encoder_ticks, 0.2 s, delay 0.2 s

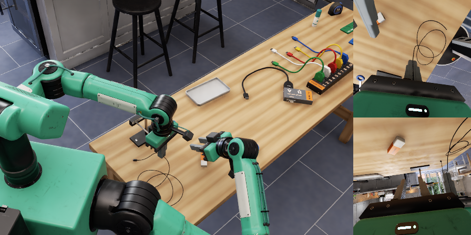R joints -11 56 23 123 98 -70 -38, 473 -360 108, 45 68 -57, -84 55 -1, 33. L joints 93 -15 -91 84 -87 89 -17, 410 -246 100, 0 0 -100, -89 46 0, 0. Torso joints 559. Base. Camera -382 -404 1119, 69 10 -72, 19 -98 4
1926,2685,2306,3453,3164,1250,1620,33,3104,1872,1016,3008,1055,3057,1849,0,559,0,0,2048

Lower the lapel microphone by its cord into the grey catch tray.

1926,2685,2306,3453,3164,1251,1620,33,3147,1863,1069,2981,1092,3105,1644,0,559,0,0,2048
